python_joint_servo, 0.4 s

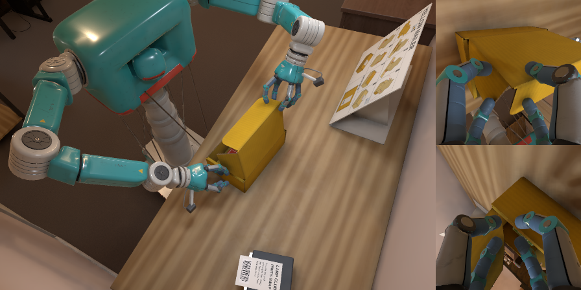R joints 95 62 -115 101 20 5 -26, 552 -156 106, 43 68 -59, -89 42 -15, 27, tips 0 -20 123, 20 0 123, 0 20 123, -20 0 123. L joints 75 38 -40 72 -84 89 4, 563 108 218, -1 -55 -84, 74 -56 36, 55, tips 0 35 123, 34 0 123, 0 -34 123, -35 0 123. Torso joints 390. Base. Camera 890 -416 939, -43 34 -83, 75 66 -12
right.servo_j([1.662, 1.078, -2.015, 1.767, 0.350, 0.091, -0.455])
right.gripper.move(0.027)
right.move_thumb(0.000, -0.020, 0.123)
right.move_index(0.020, 0.000, 0.123)
right.move_middle(0.000, 0.020, 0.123)
right.move_ring(-0.020, 0.000, 0.123)
left.servo_j([1.301, 0.659, -0.701, 1.255, -1.475, 1.551, 0.062])
left.gripper.move(0.055)
left.move_thumb(0.000, 0.035, 0.123)
left.move_index(0.034, 0.000, 0.123)
left.move_middle(0.000, -0.034, 0.123)
left.move_ring(-0.035, 0.000, 0.123)
torso.move(0.390)
base.move(0.000, 0.000, 0.000)

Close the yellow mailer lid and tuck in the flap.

right.servo_j([1.632, 1.022, -1.982, 1.743, 0.352, 0.054, -0.451])
right.move_index(0.021, 0.000, 0.123)
left.servo_j([1.291, 0.652, -0.715, 1.313, -1.508, 1.514, 0.097])
left.gripper.move(0.052)
left.move_thumb(0.000, 0.034, 0.123)
left.move_index(0.033, 0.000, 0.123)
left.move_middle(0.000, -0.033, 0.123)
left.move_ring(-0.031, 0.000, 0.123)
